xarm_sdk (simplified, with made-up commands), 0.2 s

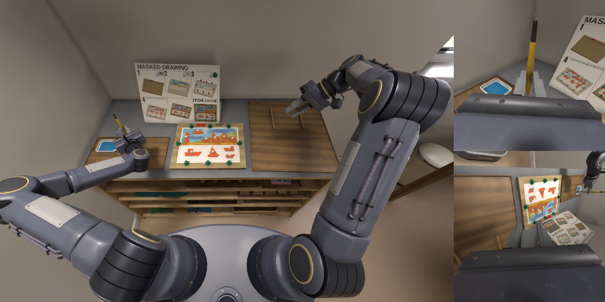R 559 -245 271, -1 64 -77, -1 77 64, 28. L 574 454 151, 80 58 -14, 59 -81 0, 11. Base. Head 0 56. Camera 45 1 768, 56 0 -83, 0 -100 0
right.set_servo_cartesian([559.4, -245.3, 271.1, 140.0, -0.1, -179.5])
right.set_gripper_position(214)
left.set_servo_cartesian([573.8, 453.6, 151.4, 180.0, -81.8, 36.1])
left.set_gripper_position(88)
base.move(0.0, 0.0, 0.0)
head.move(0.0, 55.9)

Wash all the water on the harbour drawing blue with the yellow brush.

right.set_servo_cartesian([559.6, -245.4, 271.0, 140.0, -0.1, -179.5])
left.set_servo_cartesian([574.9, 466.9, 150.5, 180.6, -81.8, 35.4])
left.set_gripper_position(0)
base.move(0.0, 0.1, 0.0)
head.move(0.1, 55.9)
